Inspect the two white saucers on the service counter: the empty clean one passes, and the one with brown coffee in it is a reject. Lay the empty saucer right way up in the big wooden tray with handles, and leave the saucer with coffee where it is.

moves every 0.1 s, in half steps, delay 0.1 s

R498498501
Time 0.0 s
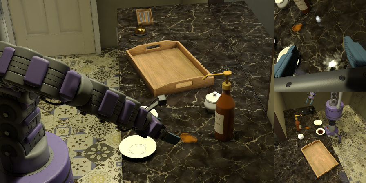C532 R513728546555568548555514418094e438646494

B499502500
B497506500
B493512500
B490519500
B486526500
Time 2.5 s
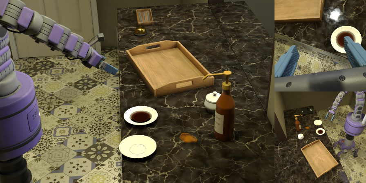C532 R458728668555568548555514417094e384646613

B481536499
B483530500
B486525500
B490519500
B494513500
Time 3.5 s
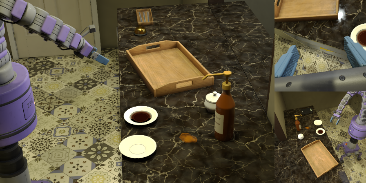C532 R449728688555568548555514417094e373646636

hold
hold
hold
hold
hold
R501502496498500499500
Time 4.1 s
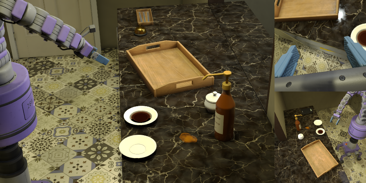C532 R449728688555568548555514417094e373646637

R506510482493500498500
R513522464486502495500
R521536445480504493500
R525546429473502492500
R531554411466502490500
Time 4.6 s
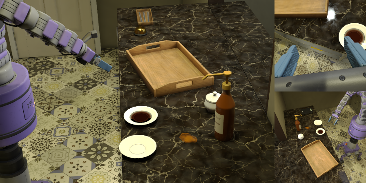C532 R453735678559571539554501416094e376648635

R532558399460500490500
R529562389454498491500
R527564381450498490500
R525560382448496489500
R520558387446492491500e539542484
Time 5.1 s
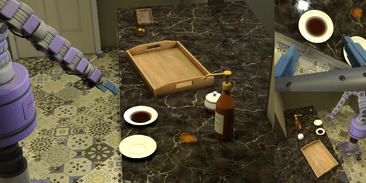C532 R461753649565575511554464424094e385656630

R519552392447490493500
R516548403449488495500
R513540416453488494500
R509536430457488495500e528542489
R508526442462488495500e524540490
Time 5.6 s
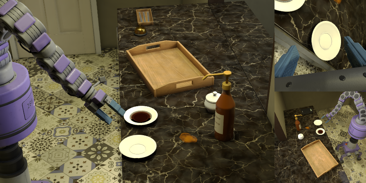C532 R466766624570570487558434452094e394669625

R507522455467488498500e522534490
R506516467473490499500e519528493
R507508478481494497500
R501504489489498499500
R499500496496500499500
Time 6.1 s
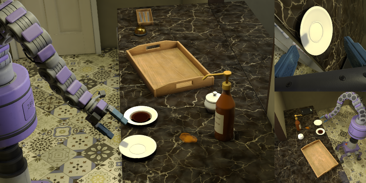C532 R469773612574563476560422479094e399677622

hold
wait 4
R497494503
R495494505
hold
hold
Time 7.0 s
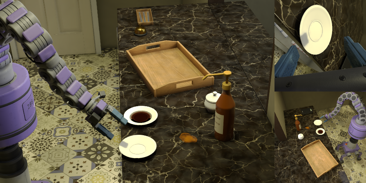C532 R469773612574563475559422480094e399678623

R500502500500500500478
R502508499
R506518498
R510528497
R514532496
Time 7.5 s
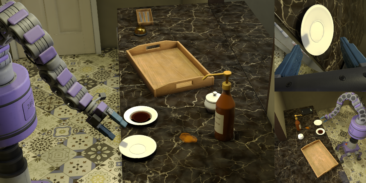C532 R469774612574563475559422480079e400680622

R516530498
R518524497
R517514495
R517504494
R515498496
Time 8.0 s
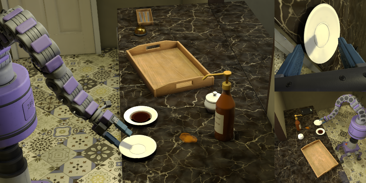C532 R475784610574563475559422480072e405688621

R510498499
R506498500
hold
R502496501
R502496501
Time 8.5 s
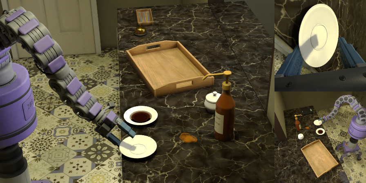C532 R478784609574563475559422480072e407689622

R501498502500500500460
R498496501500500500460
R500496500499500498460
R501496502498500499460
R499496502498500501460
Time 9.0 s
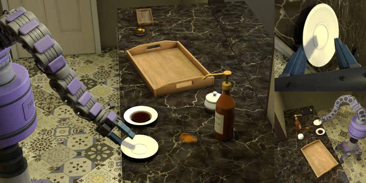C532 R478784609574563475559422480052e407689622

R497496503500500500460
R496496501500500500465
hold
hold
hold
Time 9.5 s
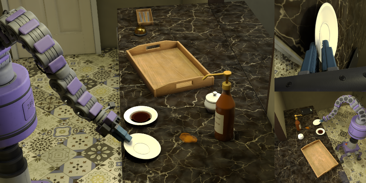C532 R478784609574563475560422480007e407689622

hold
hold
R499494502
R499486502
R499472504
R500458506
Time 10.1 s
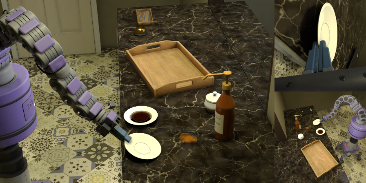C532 R478783609574563475560422480002e407688622

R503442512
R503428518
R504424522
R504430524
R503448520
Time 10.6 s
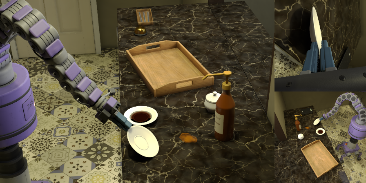C532 R479767612574563475560422480008e405674627

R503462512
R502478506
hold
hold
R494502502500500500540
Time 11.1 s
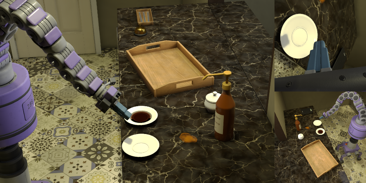C532 R480759615574563475560422480000e403667631

R492506502499500498540
R488516501499500498540
R482526501499500498540
R477532500499500498540
R473538501499500498540
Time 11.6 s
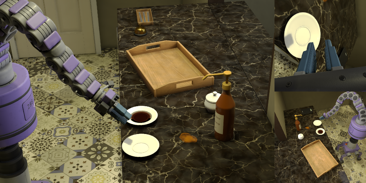C532 R478762615574562475559422480022e403671629

R475538500499500496537
R478540502
R487540497
R497538497
R507534496
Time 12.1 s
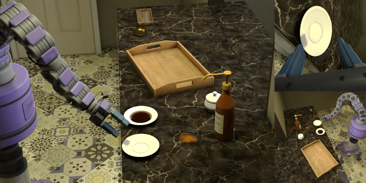C532 R472775614575561474557420480071e401682623

R515530496
R519524495
R521516494
R521504493498500499500
R517498495
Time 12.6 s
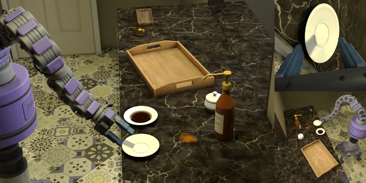C532 R477783612575561475557421480072e406690622

R514500498
R508500500
R506500500
R506500500
R504500501499500498460
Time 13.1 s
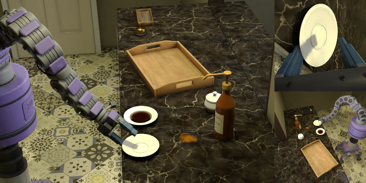C532 R480784611575561474557420481072e408691623

R504500501499500498460
R502498501499500498460
R496494501499500498460
R496494501500500500460
R498496501500500500460
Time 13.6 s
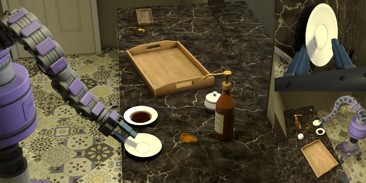C532 R481784611576560475557420481042e408691623

R499496502500500500467
hold
hold
hold
hold
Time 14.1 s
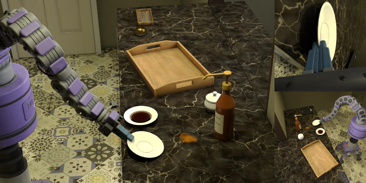C532 R481784611576560475557420481003e408691623

hold
R499494502
R499488502
R501474502
R501460504
R505442505
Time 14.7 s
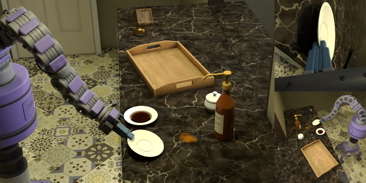C532 R481781611575561475558421481002e408689623

R510426508e497442521
R513422511e501440527
R513426511e501446527
R511440512
R508460508499500498500
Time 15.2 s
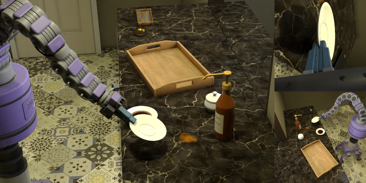C532 R484764613575561475558421481002e406673628

R505474505
R501488502
hold
hold
hold
R502494514499498498500
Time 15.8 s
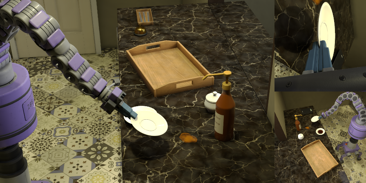C532 R485759613575561475557420481002e406669630

R506494531499496498500
R510496555499494498500
R515496575499490498500
R520496594500488500500
R523496606500486500500
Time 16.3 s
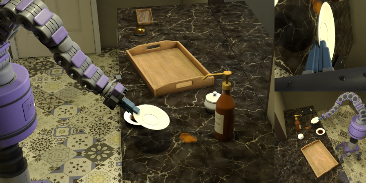C532 R488759624577560478558420484002e409669636

R525498611499486498500e538498575
R525498611499486498500e536500575
R525496611500484500500e531500571
R525494611500484500500e529500571
R524496609499486498500
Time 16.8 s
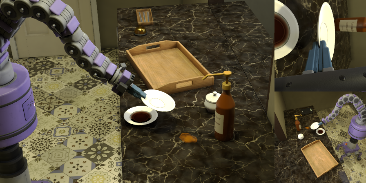C532 R494759651579560487560420491002e418667656

R522496608499486498500
R522496608500484500500
R522494610500484500500
R524494609501486498500
R524494607501486498500
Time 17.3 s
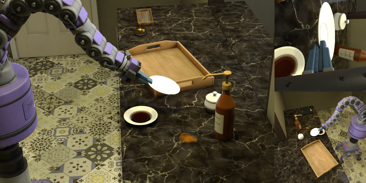C532 R501759681579561499561421500002e424668677

R523494606499486498500
R523494606499486498500e516510578
R521498606502484499500e514512579
R523496606502484499500e516516568
R523494604499486498500
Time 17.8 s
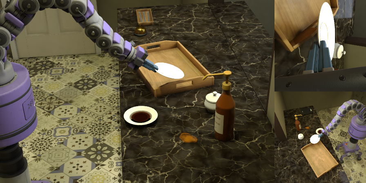C532 R509759714578561511561421509002e428670699

R520498600499488498500
R520508594501488498500
R518520584502490499500
R517532574501492498500
R514544562501494498500
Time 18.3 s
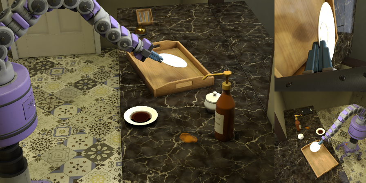C532 R516762742576562520559421516002e431676717

R511552549
R509548533499498498500
R503546518
R502534506
R499526498
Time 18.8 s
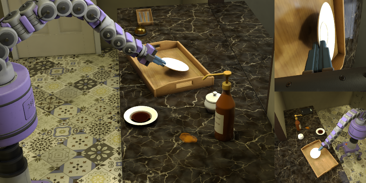C532 R519775755576562522559421518002e435691727

R497518497
R497508497
R497502497
hold
hold
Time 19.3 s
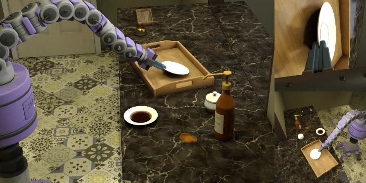C532 R519781756576561522558421518002e436695727

hold
R499498496501500502540
R497498497501500502540
R498496499500500500540
R498496499499500498540
R497496497500500500534
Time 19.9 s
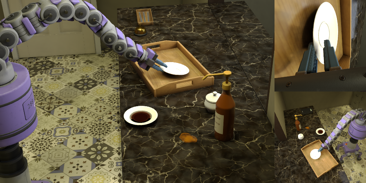C532 R519782756576562522559421518018e436695727

hold
hold
hold
hold
hold
R498496499502500499508
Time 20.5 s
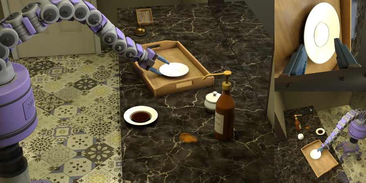C532 R519782756576562522559421518057e436695727

R493496498
R486492493
R480488493
R475480490
R468472490498500501500
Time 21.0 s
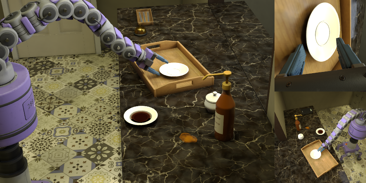C532 R517781755576561523559421517065e435693727

R462458487498500507500
R462440489497500513500
R468440490496500516529
R475448490494500518500
R480452493495500520500
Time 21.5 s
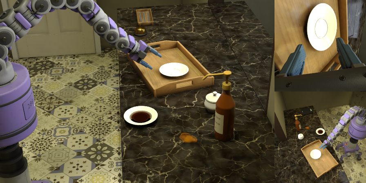C532 R508771753572566521563425519065e429678725

R478454495495500520500
R476448494493500522500
R473444491494498524500
R477456490495498522500
R486468493495500514500
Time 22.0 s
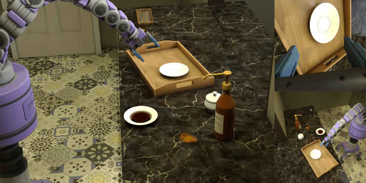C532 R503758751558580517576439523094e421667728

R493484496498500507500
hold
hold
hold
hold
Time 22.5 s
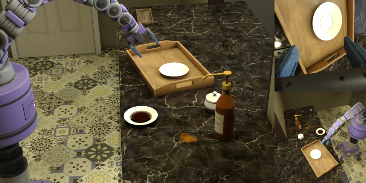C532 R501753750551585515581447524094e421664727

R497494497
R497494495
hold
hold
hold
hold
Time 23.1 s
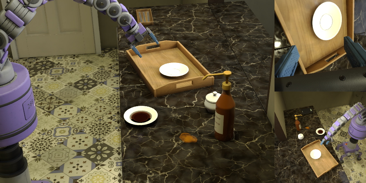C532 R500752750551585515581447524094e421663726

hold
hold
hold
hold
hold
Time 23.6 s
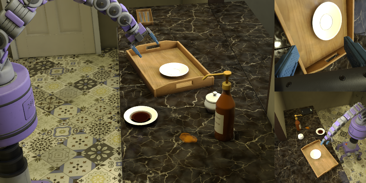C532 R500752750551585515581447524094e421663726

hold
hold
hold
hold
hold
hold
hold
hold
hold
hold
hold
hold
hold
hold
hold
hold
hold
hold
hold
hold
hold
hold
hold
hold
hold
hold
hold
hold
hold
hold
hold
hold
R497496497
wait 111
done
